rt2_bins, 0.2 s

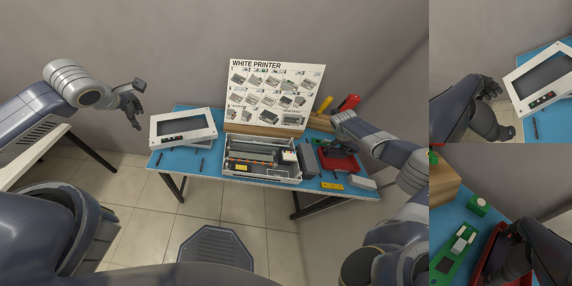R 588 -532 837, 0 0 -100, 1 -100 0, 61, tips 15 -5 125, 15 96 126, 7 45 63, -10 43 56, -22 42 51. L 442 335 1072, 4 -4 -100, -92 -38 -2, 68, tips 15 -5 124, 21 -88 126, 3 -88 126, -12 -88 122, -27 -90 109. Base. Camera 107 11 1429, 59 9 -80, 15 -99 0

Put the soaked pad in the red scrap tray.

0 128 128 128 128 128 128 91 128 126 128 128 129 128 128 128 128 128 128 128 128 128 128 128 128 128 128 128 128 74 128 128 128 128 128 128 128 128 128 128 128 128 128 128 128 128 128 128
